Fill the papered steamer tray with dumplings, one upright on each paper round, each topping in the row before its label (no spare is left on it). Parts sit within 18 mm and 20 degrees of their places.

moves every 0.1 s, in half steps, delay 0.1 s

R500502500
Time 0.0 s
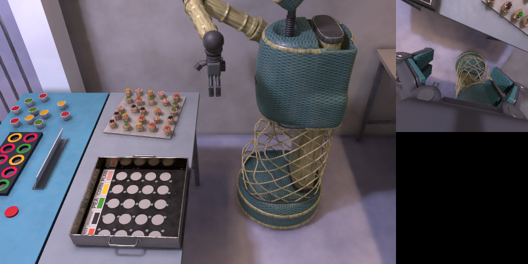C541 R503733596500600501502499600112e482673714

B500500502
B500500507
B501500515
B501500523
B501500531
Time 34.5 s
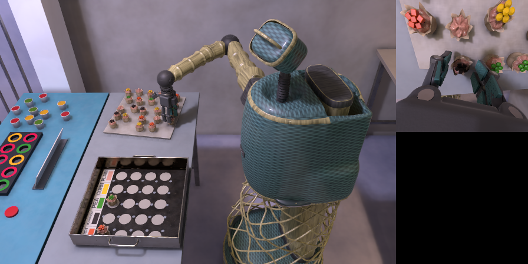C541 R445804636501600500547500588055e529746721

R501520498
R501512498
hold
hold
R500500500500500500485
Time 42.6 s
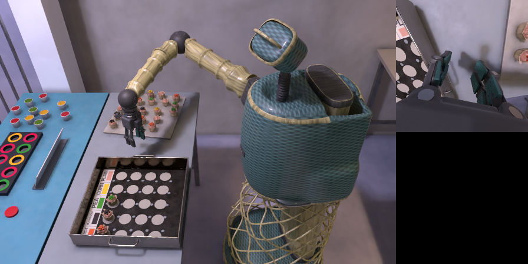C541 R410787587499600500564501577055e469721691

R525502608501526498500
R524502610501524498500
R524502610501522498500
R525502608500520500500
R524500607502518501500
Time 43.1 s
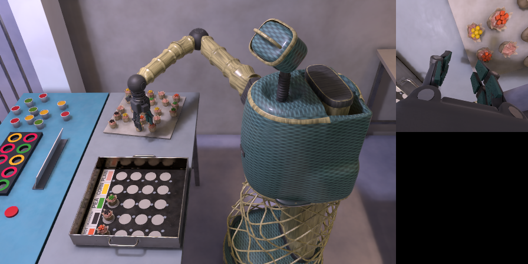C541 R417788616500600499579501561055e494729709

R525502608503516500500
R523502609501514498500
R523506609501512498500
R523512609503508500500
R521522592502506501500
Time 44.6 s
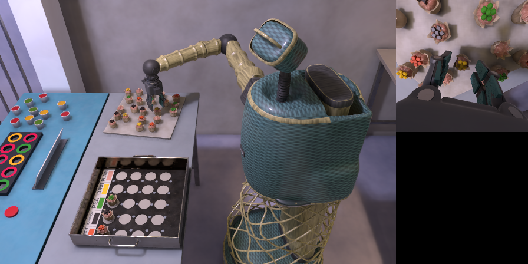C541 R425799655500600500587500550055e527744720

R501536498
R501522498
R500510497500500500500
hold
hold
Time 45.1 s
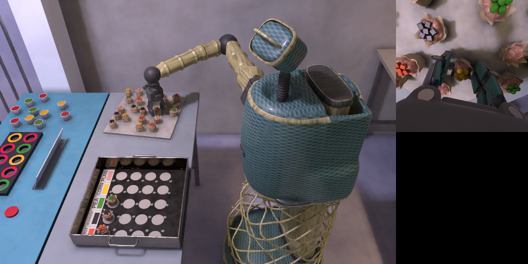C541 R425806655500600500587500550055e526745720

R500500500500500500486
hold
R501502498
hold
R501502498500500500497
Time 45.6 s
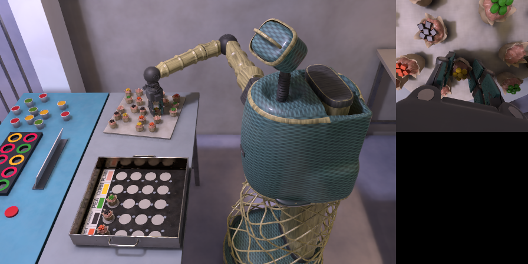C541 R426806655500600500587500550041e526745720

hold
R500502500500500500496
hold
hold
hold
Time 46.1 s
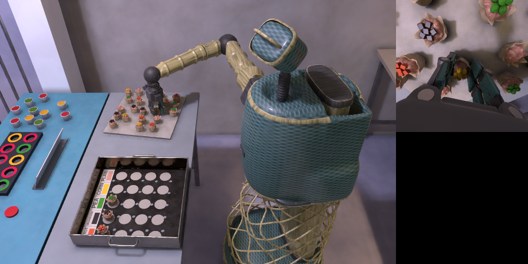C541 R426806655500600500587500550036e526745720

R501478498
R500452497
R497428487
R494420472501498498500
R487428440501496498500
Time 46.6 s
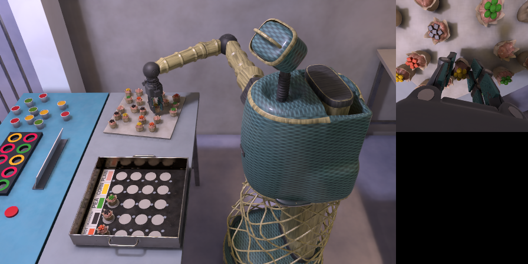C541 R425794654500600500587500550036e524743720

R478450413501492498500
R472470395500486500500e411462474
R472486392500482500500e410466468
R472498389500476500500e407464463
R470500388500472500500e406458457
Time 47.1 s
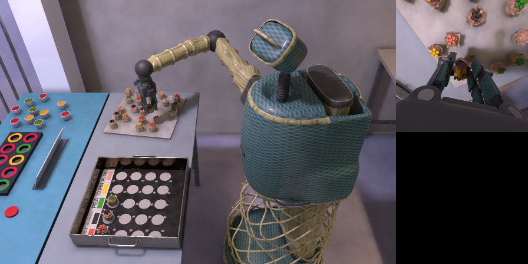C541 R419784630500600501580499560036e501732712

R471502386499470502500
R472502389499468502500
R470502391500466500500
R470502391500466500500
R470502391499464502500
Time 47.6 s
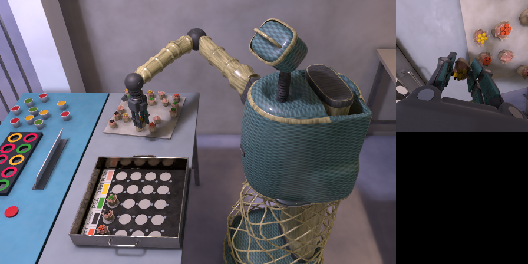C541 R410785597500600501557499582036e476722696

R472500392499464502500
R472500392499466502500
R472500389500466500500e422486418
R470502391498468499500
R470502391497470500500
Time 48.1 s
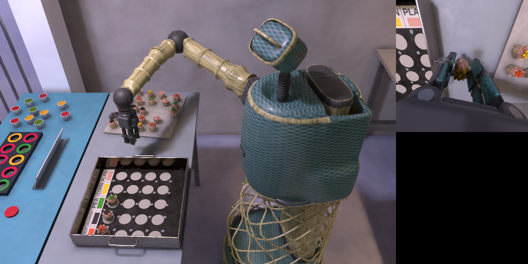C541 R403784571501600501531499595036e454717675

R470500391499474502500
R472500392499476502500
R472504392499482502500
R471512394499486502500e448504406
R471532399499492502500
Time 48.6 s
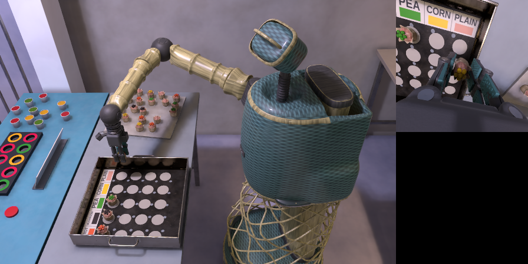C541 R395785542501600500510500600036e438715649

R475554410499496502500
R482572439
R491582470
R495574491
R498560499
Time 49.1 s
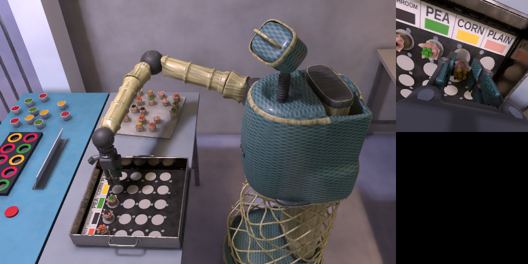C541 R390801525501600500507500600036e431722635

R499538502
R502524501
R502510501
hold
hold
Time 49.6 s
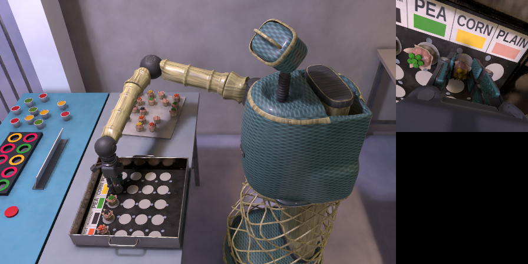C541 R390808525500600500507500600036e430724635

R500504500500500500516
hold
hold
hold
R500496500
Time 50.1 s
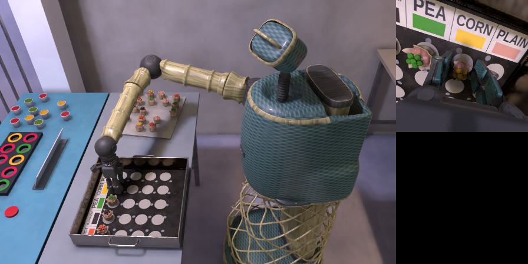C541 R390809525500600500507500600052e430725635

R500478500e502496504
R500454500
R499432507
R498418519500502500500
R490428551500514500500
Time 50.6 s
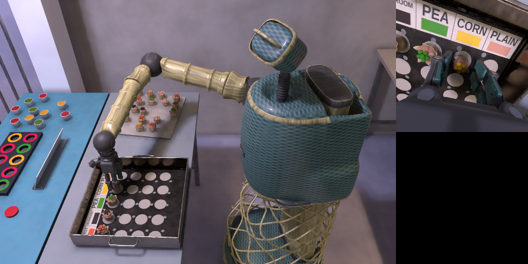C541 R389795527500600500507500600052e432719638

R483450581500526500503
R479478602501532498500
R478494606501534498500e536504576
R477500605500534500500e539510576
R477502605500534500500e540508571
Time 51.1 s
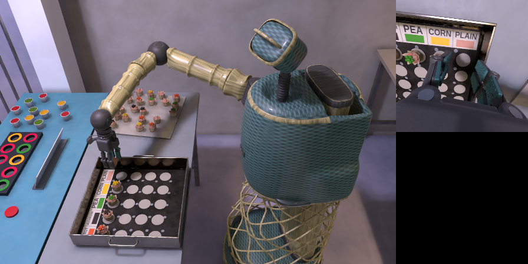C541 R384788552500600500535500594055e442717657

R477502608501534498500e541506567
R477502608501534498500e542508565
R478502606500534500500
R478500606502534501500
R477500605502534501500
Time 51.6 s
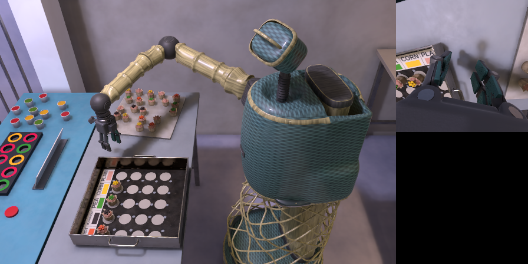C541 R378788581500600500563500578055e453719674

R477500605500534500500
R478502606501536498500
R477502608501536498500
R477502605502534501500e537516540
R478502606502534501500
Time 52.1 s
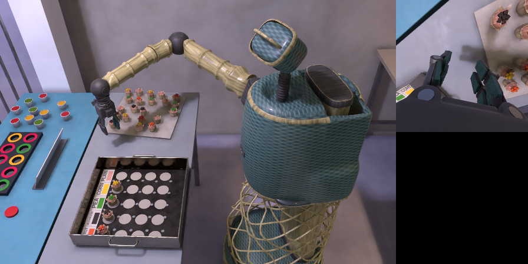C541 R372788607500600500583500556055e464721686

R478510606500534500500
R479518599500532500500
R483526574502524501500
R489528548502514501500
R495518522
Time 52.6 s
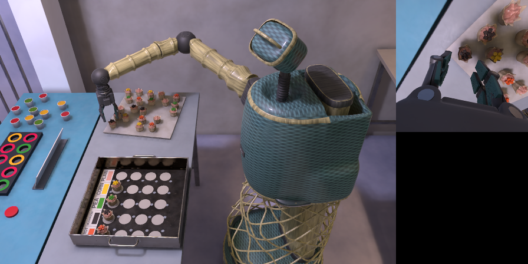C541 R367792632500600499595500532055e471725693

R501508506
hold
hold
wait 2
R500500497
R501500496
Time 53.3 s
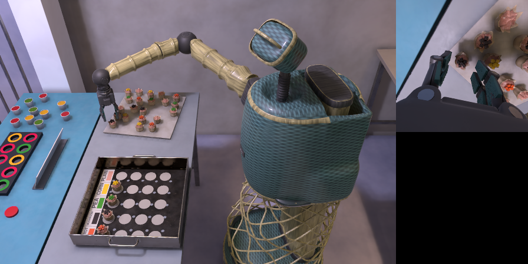C541 R367793633500600500595500531055e471725693

hold
hold
hold
R501528498
R501556498
